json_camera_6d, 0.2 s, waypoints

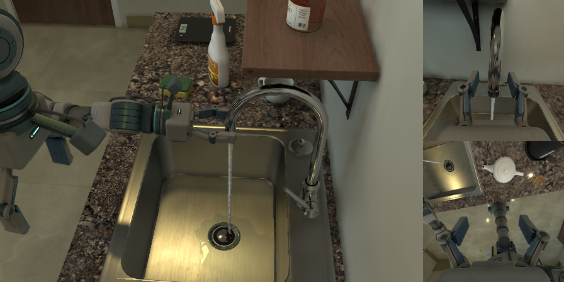R -207 64 539, 2 71 71, -24 69 -68, 96. L 41 -32 929, 100 8 0, -5 71 -70, 58. Camera 1790, -2 -71 -71
{"right": {"position": [-0.207, 0.064, 0.539], "rotation": [0.970, 0.158, -0.185, -0.242, 0.688, -0.684], "gripper": 0.096}, "left": {"position": [0.041, -0.032, 0.929], "rotation": [0.060, -0.702, -0.710, -0.054, 0.708, -0.704], "gripper": 0.058}}

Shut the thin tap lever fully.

{"right": {"position": [-0.207, 0.064, 0.538], "rotation": [0.970, 0.158, -0.185, -0.243, 0.689, -0.683], "gripper": 0.096}, "left": {"position": [0.040, -0.033, 0.928], "rotation": [0.059, -0.701, -0.710, -0.054, 0.708, -0.704], "gripper": 0.058}}
